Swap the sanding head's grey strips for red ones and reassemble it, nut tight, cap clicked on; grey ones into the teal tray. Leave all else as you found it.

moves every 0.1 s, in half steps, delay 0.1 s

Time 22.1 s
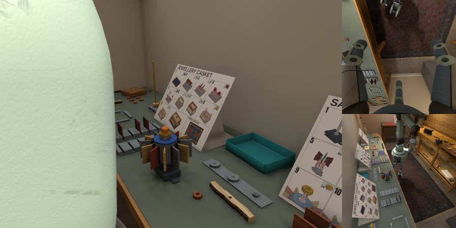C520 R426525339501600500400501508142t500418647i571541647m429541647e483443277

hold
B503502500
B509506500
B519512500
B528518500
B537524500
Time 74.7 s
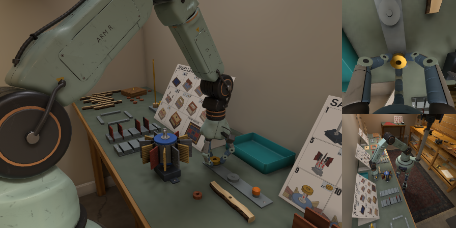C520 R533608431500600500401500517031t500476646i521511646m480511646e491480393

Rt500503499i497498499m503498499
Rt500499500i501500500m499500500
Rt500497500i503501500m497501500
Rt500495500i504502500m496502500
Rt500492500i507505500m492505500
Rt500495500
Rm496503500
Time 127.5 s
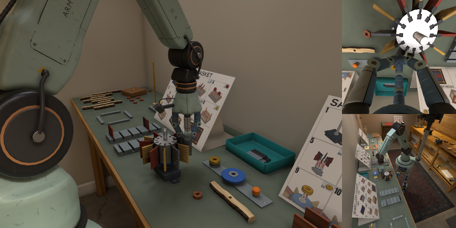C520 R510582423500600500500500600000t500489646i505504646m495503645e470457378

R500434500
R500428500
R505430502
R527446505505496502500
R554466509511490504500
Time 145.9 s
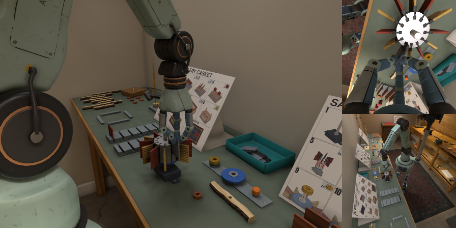C520 R502573408500600500587500549000t500490646i506504645m495504645e459448364

R520438508504512503500i480484483m520483482
R540452518506526504500
R569476531511548508500
R592498542514566515500
R608518547516574519500
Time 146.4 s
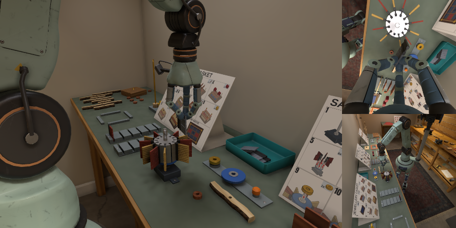C520 R513561413496600507597502524000t500490646i506504645m495504645e464450364

R612530552517578521500
R611540553515578522500
R608546552514576524500i481484483m519483482
R607554554513574527500
R602558554512570530500i478486482m523486481
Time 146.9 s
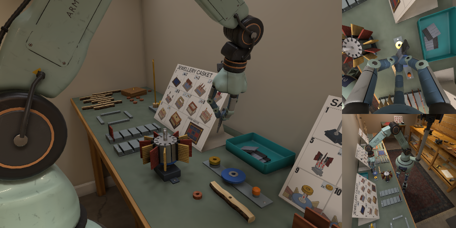C520 R542570428486595526586525456000t500490646i506504645m495504645e491466375

R597566557509568531500
R584572557508562530500
R562578554508548525500
R537576549506534517500
R510568539504518507500
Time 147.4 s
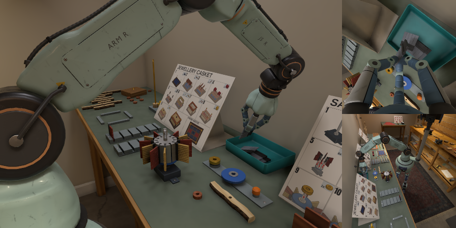C520 R564588443479589541542546422000t500490646i506504645m495504645e511492382

R493558530
R488544521
R492530515
R495516509500500500500
hold
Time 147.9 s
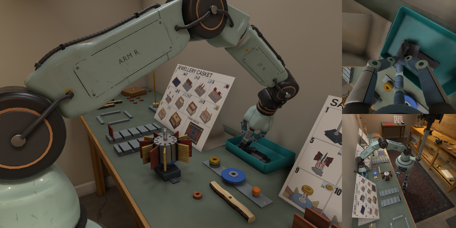C520 R563600450479588543538548421000t500490646i506504645m495504645e513499386

R500502500
hold
Rt500515491i483489487m517489486
Rt500505497i494496496m506496496
Rt500499500i501500500m499500500
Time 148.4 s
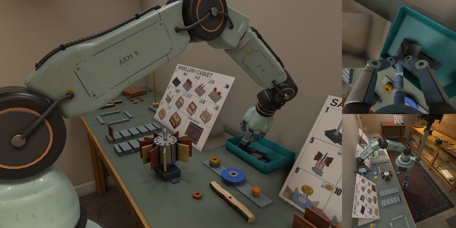C520 R563600450479588543538548421001t500490646i506504645m494505646e513499386

Rt500497500i503501500m498501500
Rt500496500i504502500m496502500
hold
hold
Ri502501501m497501500
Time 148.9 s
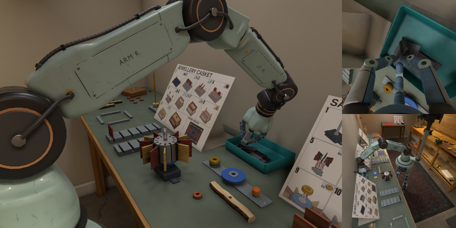C520 R563600450479588543538548421010t500485646i510507645m490507646e513499386

Ri503501501m497501500
Rm497501501
hold
Ri502500501m498500501
Rt500499500
R500498500
R503484492
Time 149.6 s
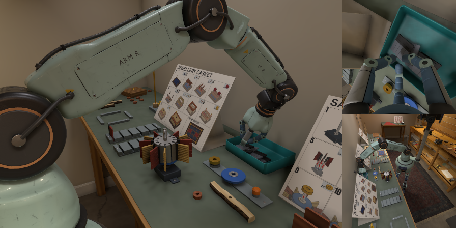C520 R563600450480588543538548421015t500484646i514507647m487508647e513499386

R505464482t500501500i498499499m501499499
R491440478499498498500i499500500m501500500
R466424481496494495500
R427426496492490493500
R392442511490486489500
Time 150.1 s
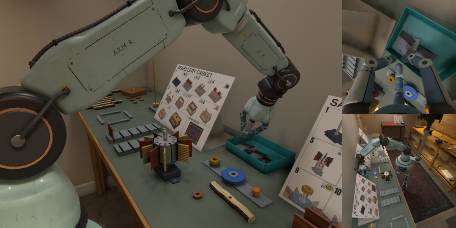C520 R559586446481589541541545421014t500485646i513507647m487508647e504484383

R374462524489484487500
R369476533488484488500
R368484536488484490500
R369490537488484490500
R368496540488484490500
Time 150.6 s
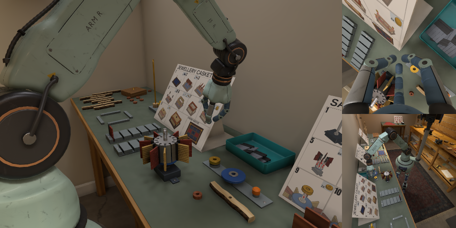C520 R525578453486594530556532424014t500485646i513507647m487508647e481467386

R371500541489484492500
R371502541489484492500
R372506543489484492500
R372508543489484492500
R373512545489484492500
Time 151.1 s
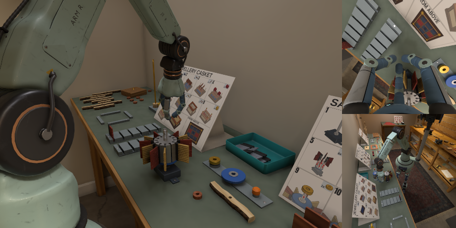C520 R489579464492598518570519431014t500485646i513507647m487508647e463465392

R373514545488484495500
R372518543488484495500
R373522545488484495500
R374524544488484495500
R384530541491486495500
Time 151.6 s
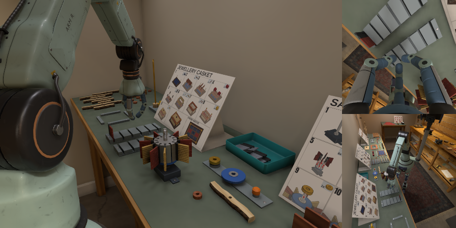C520 R455584476497600506580506441014t500485646i513507647m487508647e448472403

R396534538492488497500
R427532525495492498500
R461526512497494499500
R483514506
R495506503
